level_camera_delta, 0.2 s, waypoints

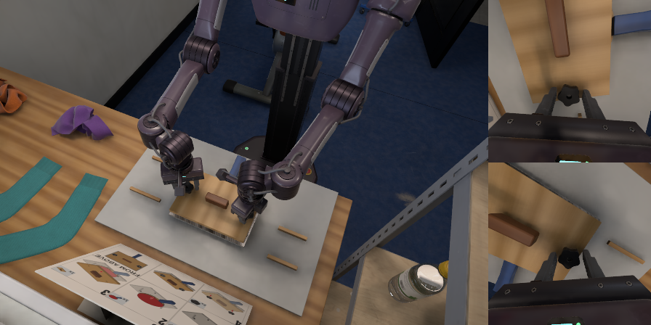R -144 832 435, 0 100 0, -98 0 -19, 47. L 41 833 355, 0 100 0, 59 0 81, 47. Base. Camera 910, 3 84 53, 100 -3 0

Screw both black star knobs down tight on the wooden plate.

R500500500500501500489 L499500500500501500483 B500501500
